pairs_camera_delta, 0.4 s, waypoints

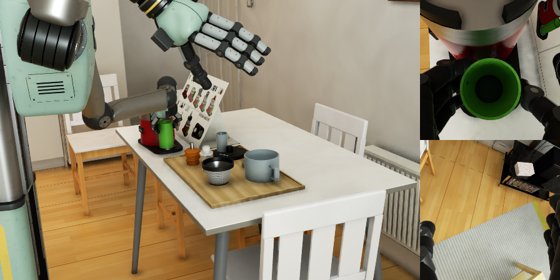R 30 -116 882, 69 64 32, 54 -17 -82, 126, tips 0 -75 145, 23 74 147, 0 74 147, -23 74 147. L -182 -58 2157, -9 61 79, 98 -8 18, 53, tips 0 37 145, 23 -27 146, 0 -34 147, -23 -31 147. Base. Camera 680, -5 -95 -30

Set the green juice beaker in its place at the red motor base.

R: position x=+0 y=+0 z=+0 | L: position x=+0 y=+0 z=+1 grip=+5 thumb thumb_x=+0 thumb_y=+3 thumb_z=+0 index index_x=+0 index_y=-3 index_z=+0 middle middle_x=+0 middle_y=-4 middle_z=+0 ring ring_x=+0 ring_y=-3 ring_z=+0 | base forward=+0 left=+0 turn_left=+0.0
